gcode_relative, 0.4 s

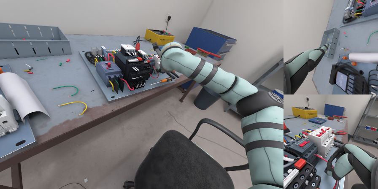R 728 -381 57, 54 14 -83, 18 -98 -4, 0, tips 14 32 91, 16 43 92, 6 38 53. L 681 204 232, -4 27 -96, -98 16 9, 25, tips 47 -87 63, 22 -121 81, 3 -129 86. Base. Head -28 15. Camera 347 -45 315, 61 -45 -65, -41 -88 24

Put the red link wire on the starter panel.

T1 G91 G1 X5.6 Y1.0 Z-0.2 A1.0 B0.4 C0.0 S0.2
